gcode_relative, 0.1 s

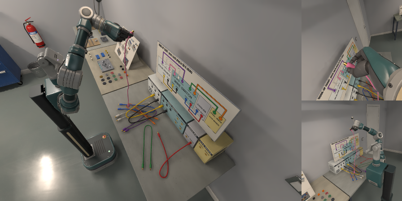R 532 -188 1632, 87 5 -50, 5 -100 -1, 5, tips 15 33 125, 16 61 126, 7 46 62, -10 44 56, -22 42 51. Base. Camera 259 -932 1979, 31 57 -76, 88 -48 1

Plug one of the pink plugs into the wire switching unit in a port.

G91 G1 X0.0 Y0.0 Z0.0 A0.0 B0.0 C0.0 S0.0
M100 (base) 0.0 -0.4 0.0
